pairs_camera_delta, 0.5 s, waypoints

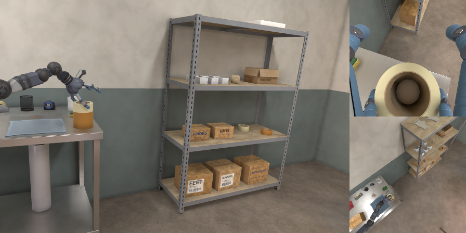R -506 -112 1539, 47 54 69, 15 72 -67, 145, tips 0 -79 147, 79 0 147, 3 81 146, -82 -3 145. Base. Camera 1326, 7 -97 -24

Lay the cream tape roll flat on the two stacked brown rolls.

position x=+0 y=+1 z=+0 rotation rx=+0.3 ry=+0.0 rz=+0.2 grip=+6 thumb thumb_x=+0 thumb_y=-19 thumb_z=-8 index index_x=+19 index_y=+0 index_z=-8 middle middle_x=-5 middle_y=+22 middle_z=-10 ring ring_x=-21 ring_y=+6 ring_z=-9 | base forward=+0 left=+0 turn_left=+0.0
